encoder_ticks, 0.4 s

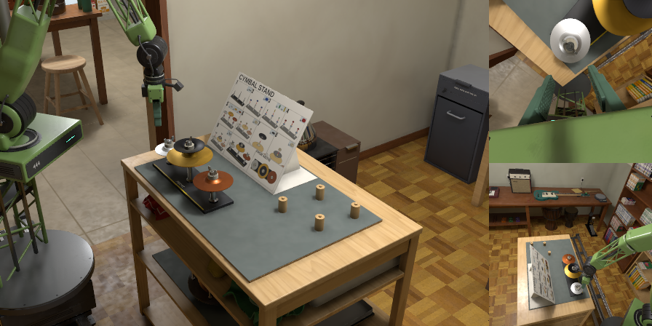R joints -15 20 135 0 25 -11, 560 130 949, 0 0 -100, 44 -90 0, 60. Torso joints 573. Base. Camera 1407 -1446 1805, -28 82 -50, 95 32 0
1881,2273,3583,2044,2334,1921,60,573,0,0,2048

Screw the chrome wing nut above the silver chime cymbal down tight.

1879,2183,3607,2045,2402,1922,60,573,0,0,2048
